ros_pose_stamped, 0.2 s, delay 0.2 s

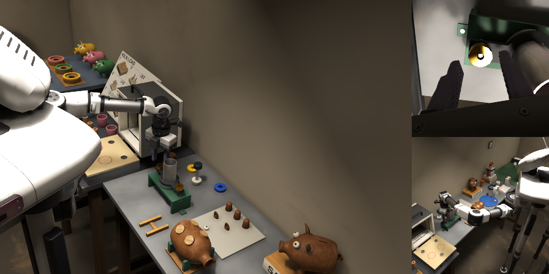R 758 64 129, 0 0 -100, -1 -100 0, 44. Base. Camera -212 -686 1012, 73 42 -53, 54 -83 8
pose: {position: {x: 0.7575, y: 0.0639, z: 0.1287}, orientation: {x: -1.000, y: 0.003, z: 0.002, w: 0.001}}
gripper: {position: 0.0442}
base: {forward: 0.0000, left: 0.0000, turn_left: 0.000}

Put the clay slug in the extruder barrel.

pose: {position: {x: 0.7810, y: 0.0703, z: 0.1295}, orientation: {x: -0.935, y: -0.354, z: -0.005, w: 0.009}}
gripper: {position: 0.0572}
base: {forward: 0.0001, left: 0.0001, turn_left: 0.000}
